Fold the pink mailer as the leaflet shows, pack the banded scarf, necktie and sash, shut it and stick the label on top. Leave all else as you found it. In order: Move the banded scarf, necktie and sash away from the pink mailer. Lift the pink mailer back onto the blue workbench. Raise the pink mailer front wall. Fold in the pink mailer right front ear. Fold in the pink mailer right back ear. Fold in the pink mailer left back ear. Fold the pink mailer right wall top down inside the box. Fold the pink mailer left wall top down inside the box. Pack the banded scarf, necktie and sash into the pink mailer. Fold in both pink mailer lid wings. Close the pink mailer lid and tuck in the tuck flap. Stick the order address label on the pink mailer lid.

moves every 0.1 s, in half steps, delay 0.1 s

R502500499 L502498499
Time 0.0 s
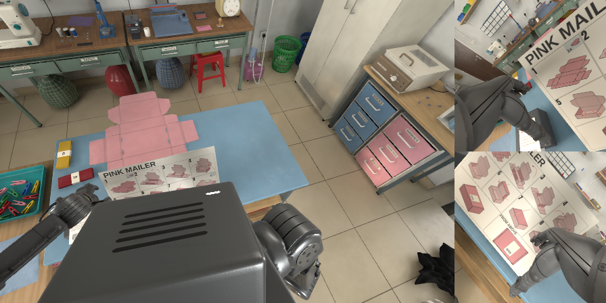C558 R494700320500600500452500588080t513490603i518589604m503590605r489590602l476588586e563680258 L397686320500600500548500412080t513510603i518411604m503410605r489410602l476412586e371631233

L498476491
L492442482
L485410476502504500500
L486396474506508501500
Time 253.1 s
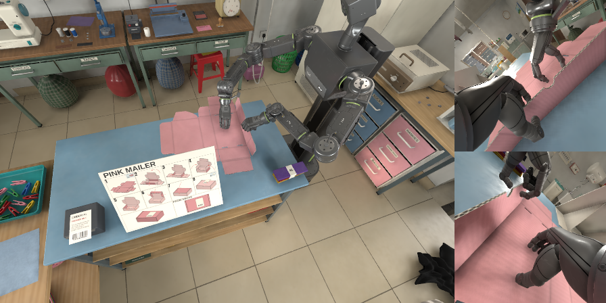C558 R516734450497600498507498400053t512506604i517572605m503573605r489572602l477574592e555679533 L542724432476597498597524507015t513487591i516455592m505464563r491466556l482467550e614678370

Lt500497500i500502500l501500500
Lt501495500i500501500
Rm499498500 Lt501495500
Ri503504500 Lm500500501
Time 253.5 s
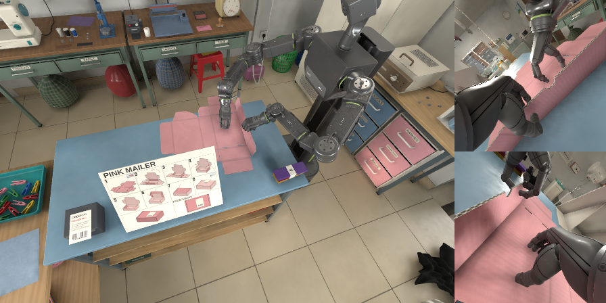C558 R516733450496600499507499400053t512506605i517572606m503572605r489572602l477574592e554679533 L542724432476597498597524507007t514481591i516458591m505464562r491466555l482467550e614678370

Lt500495500
Rt499501500 Lt500495500
Lt500495500
Rm500499501 Lt500495500
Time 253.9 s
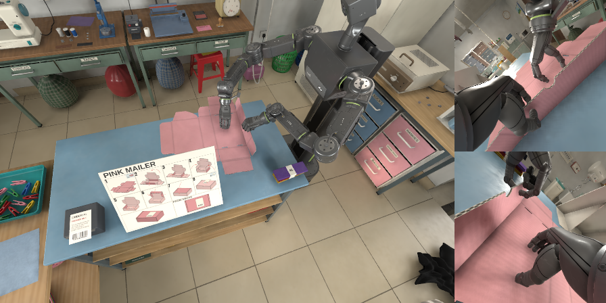C558 R516734450496600499507499400053t512506605i517572605m503572605r489572602l477574592e554679533 L542724432476597498597524508002t514475591i516458591m505464563r491466555l482467550e614678370

Lt500494500
Ri503504501 Lt500498499
Lt501490494i502509494m500500498r500500499l500500499
Rm500499501 Lt503483489i504516488m500500497r500500497l500500498
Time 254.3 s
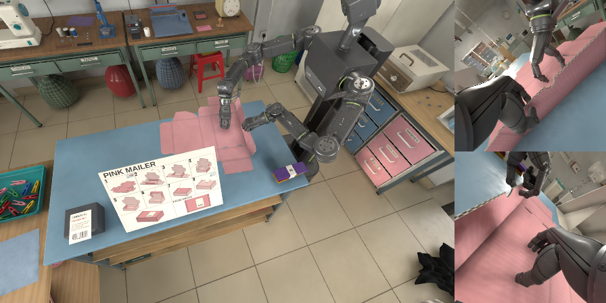C558 R516734450496600499507499400053t512506605i518572605m503572605r489572602l477574592e554679533 L542724432476597498597524507000t514471591i516458591m505464563r491466555l482467550e614678369

Rt499502500 Lt504478485i505519483
Li505518484m500500497l501500498
Rt500502500 Lt504477484i505519482r500500498l501500498
Rm501499500 Lm500500497r500500498
Lr500500498l500500498
L496502499
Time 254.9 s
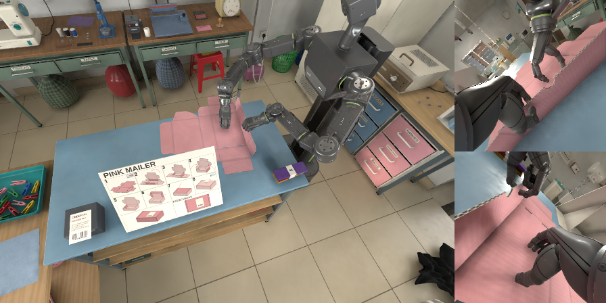C558 R516734450496600499507499400053t512507604i518572606m504572605r489572602l477574592e554679533 L542724432476597498597524508000t515470591i516459591m505463557r492467550l482467546e614678369

Lm500500497r500500498l500500498
R503522503m500499500
R503482503
R503440503t500501500i502503500 Lm500500498r500499499l500499499
R504398499t500499500
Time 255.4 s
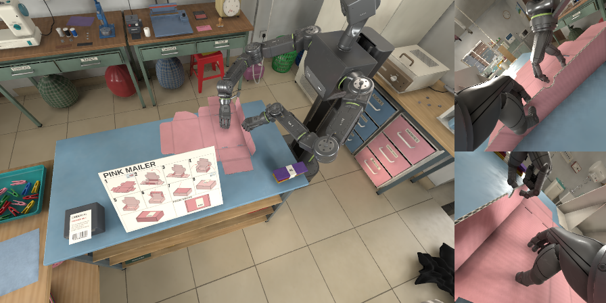C558 R516733451497600500507500400053t512508604i519575606m504572605r489572602l477574592e554678534 L541724432476597498597524508000t515470591i516459591m505463555r492467549l482467544e614678369

R507378506501502502500i498498499 L507502504
R512388519500510500500i498497500m500501500e487444534 L513502514500496500500
R517414537500520500500i498497500 L517502523500494500500m500499499r500499499l500499499
R525452556500532498500 L517502531500492500500
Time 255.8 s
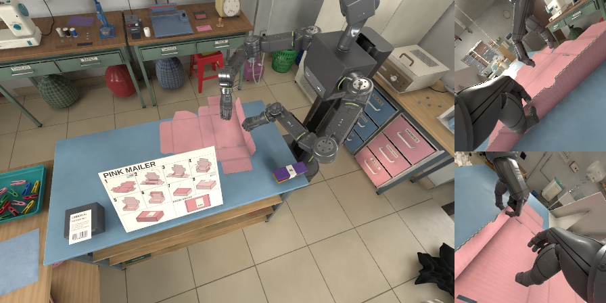C558 R517712453496600501502501400053t512507604i518573606m504572605r489572602l477574592e552668541 L542724433476597498597524509000t515470591i516459591m506463553r492466548l482466544e613679370

R531484567500538498500 L518502533500492500500e478508521
R533504574499542496500 L518502533500492500500e472498522
R533510574499544496500 L518500542500492498500r499499499e453470523
R533510574499544496500 L519500546502494499500e419406535
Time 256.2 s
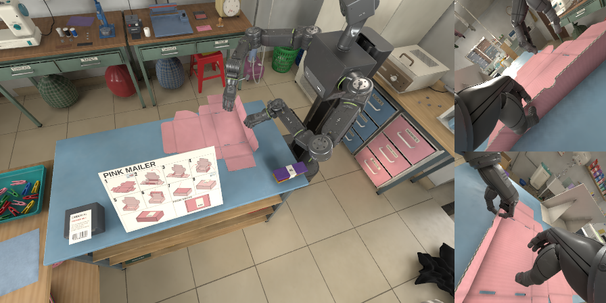C558 R521710463498600502482501402052t512507604i517572606m504572605r489572602l477574592e554666552 L545725438476597497596524514000t515470591i516459591m506462552r492465547l482465543e610680373

R531510574500544498500 L517500529498492500500e412370538
R533510574500542498500 L511500505e439392528
R533510572500544498500 Le471438516
R536510571501544496500
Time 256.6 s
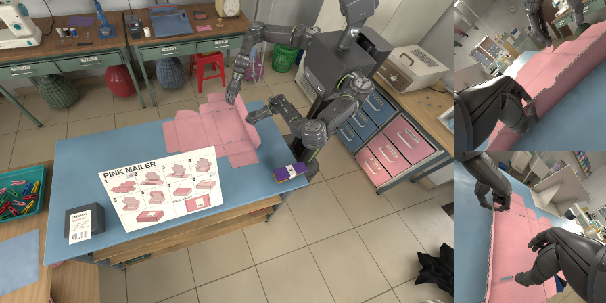C558 R527712478499600502454501411052t512507604i517572606m504572605r489572602l477574592e562665569 L547725442476597495595525517000t515470591i516459591m506462552r491464547l482465543e597661379

R534510570501544496500
R533510572501542496500
R528508563500538498500
R519504540
